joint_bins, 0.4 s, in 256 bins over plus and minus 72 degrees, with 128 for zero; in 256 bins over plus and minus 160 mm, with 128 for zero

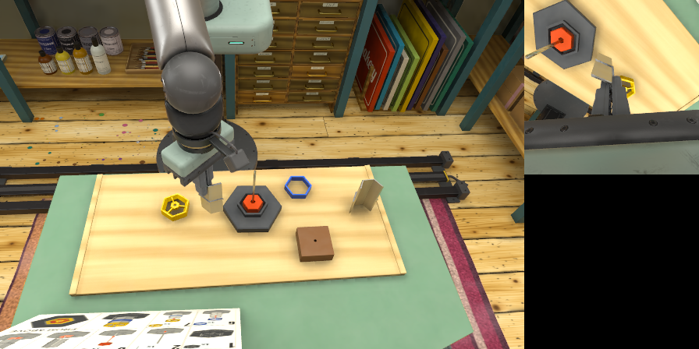R joints 7 46 17 83 -16 54 -31, 642 41 871, 0 0 -100, 71 -70 0, 2. Torso joints 491. Camera 1034 85 1401, -61 9 -78, 8 100 5

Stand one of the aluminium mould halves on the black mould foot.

122 137 140 116 116 136 86 0 128
